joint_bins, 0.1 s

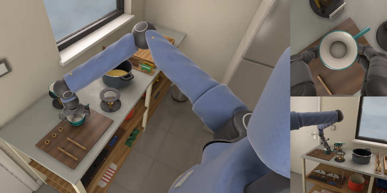R joints 99 24 -118 98 -69 -19 -76, 857 -146 932, 35 -19 -92, -50 -87 -1, 101, tips 0 -65 176, 15 62 178, -15 56 178. Torso joints 786. Base. Camera 178 181 1825, 36 -59 -72, -80 -59 8

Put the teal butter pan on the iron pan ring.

132 132 129 133 126 130 127 145 128 128 128 128 128 128 128 128 128 128 128 128 128
